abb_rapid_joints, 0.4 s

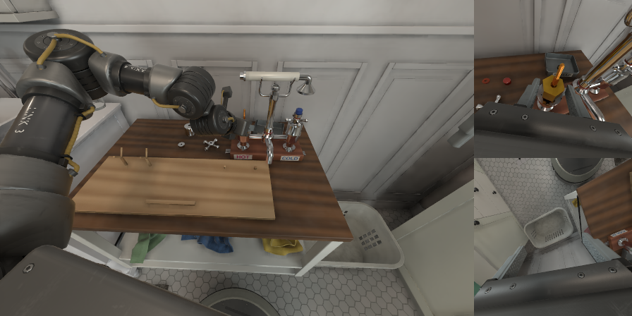R joints -27 146 43 97 -83 48 134, 472 -360 271, 0 0 -100, 0 100 0, 110. L joints 111 31 -105 122 -60 -42 -19, 619 138 130, 82 -21 -54, -25 -97 1, 51. Torso joints 579. Base. Head 16 44. Camera 129 23 458, 69 20 -70, 28 -96 0
T_ROB_R: MoveAbsJ [-26.8,146.5,43.4,96.6,-83.3,47.7,134.4], vmax, fine, tool0;
T_ROB_R: g_MoveTo 110.0;
T_ROB_L: MoveAbsJ [111.1,31.2,-105.4,121.9,-59.9,-42.4,-19.1], vmax, fine, tool0;
T_ROB_L: g_MoveTo 50.6;
Set_torso [578.7];
Set_base [0.0,0.0,0.0];
Set_head [16.0,44.2];

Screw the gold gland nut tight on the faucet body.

T_ROB_R: MoveAbsJ [-26.8,146.4,43.5,96.8,-83.3,47.7,134.6], vmax, fine, tool0;
T_ROB_L: MoveAbsJ [116.8,18.4,-112.5,120.0,-75.2,-42.1,10.8], vmax, fine, tool0;
T_ROB_L: g_MoveTo 20.6;
